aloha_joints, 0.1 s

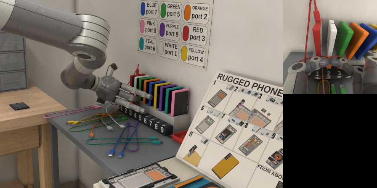R joints 46 104 61 95 28 -88 43, 786 -76 70, 81 -39 -43, -41 -91 6, 0, tips 0 -14 157, 30 118 163, 0 10 158, -30 119 162. Torso joints 915. Base. Camera -263 -810 473, 80 53 -29, 56 -83 4
[0.795, 1.811, 1.073, 1.666, 0.492, -1.530, 0.758, 0.00, 0.000, -0.014, 0.157, 0.030, 0.118, 0.163, 0.000, 0.010, 0.158, -0.030, 0.119, 0.162, 0.915, 0.000, 0.000, 0.000]

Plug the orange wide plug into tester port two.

[0.796, 1.822, 1.055, 1.658, 0.483, -1.518, 0.765, 0.01, 0.000, -0.013, 0.158, 0.030, 0.122, 0.159, 0.000, 0.011, 0.160, -0.030, 0.122, 0.159, 0.914, 0.000, 0.000, 0.000]
